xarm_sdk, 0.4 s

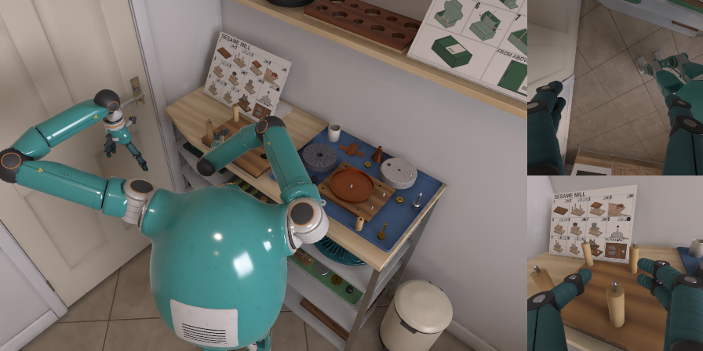R 548 79 137, 96 -22 -16, -22 -97 0, 59, tips 0 -39 145, 12 36 146, -12 36 146. L 251 378 239, 0 -1 -100, -35 -94 1, 126, tips 0 75 145, 12 -74 147, -12 -74 147. Base. Camera -645 -230 1198, 68 11 -73, 16 -99 0
right.set_servo_cartesian([548.0, 78.7, 137.0, -179.0, -80.8, -14.0])
right.set_gripper_position(394)
right.move_thumb(0.0, -39.4, 145.2)
right.move_index(11.5, 36.2, 146.3)
right.move_middle(-11.5, 36.3, 146.4)
left.set_servo_cartesian([251.3, 377.9, 239.3, 179.7, -0.2, -20.4])
left.set_gripper_position(850)
left.move_thumb(0.0, 75.1, 145.4)
left.move_index(11.5, -74.1, 146.5)
left.move_middle(-11.5, -74.1, 146.5)
base.move(0.0, 0.0, 0.0)

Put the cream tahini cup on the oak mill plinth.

right.set_servo_cartesian([548.7, 43.3, 171.0, -180.3, -67.1, -16.8])
right.set_gripper_position(433)
right.move_thumb(0.0, -42.3, 144.9)
right.move_index(11.5, 39.6, 146.0)
right.move_middle(-11.5, 39.7, 146.2)
left.set_servo_cartesian([251.5, 377.7, 238.6, 179.7, -0.2, -20.4])
base.move(0.1, -0.1, 0.0)
